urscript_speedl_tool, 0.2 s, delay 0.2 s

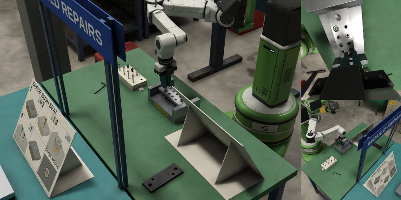R 44 1124 1571, 1 100 0, -83 1 -56, 15. Base. Camera 2103, -2 61 79, 100 3 0

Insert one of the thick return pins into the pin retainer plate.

speedl(in_tool([0.001, -0.001, 0.047, 0.00, 0.00, 0.00]), a=5)
rq_move(255)
set_base([0.000, 0.000, 0.00])
